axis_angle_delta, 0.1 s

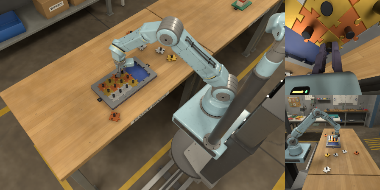R 571 250 36, 0 0 -100, 53 85 0, 13. Base. Camera -117 735 1060, 39 -38 -84, -68 -73 1

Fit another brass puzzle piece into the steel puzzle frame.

position: 0.0 0.0 -0.1; gripper: 2.6
base: 0.0 0.0 0.0
